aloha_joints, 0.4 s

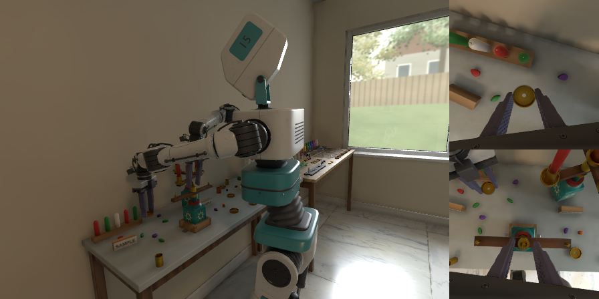R joints 105 2 -100 100 -89 83 -65, 395 46 208, 20 -6 -98, -30 -96 0, 39. L joints 78 15 -88 50 82 -81 49, 599 142 73, 0 0 -100, 22 -98 0, 47. Torso joints 399. Base. Camera -227 881 528, 47 -87 -16, -88 -47 -4
[1.357, 0.256, -1.540, 0.880, 1.424, -1.422, 0.854, 0.37, 1.824, 0.042, -1.749, 1.754, -1.546, 1.446, -1.142, 0.31, 0.399, 0.000, 0.000, 0.000]

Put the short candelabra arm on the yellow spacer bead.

[1.358, 0.256, -1.540, 0.883, 1.423, -1.422, 0.856, 0.29, 1.879, 0.166, -1.712, 1.862, -1.471, 1.506, -0.996, 0.31, 0.399, 0.000, 0.000, 0.000]
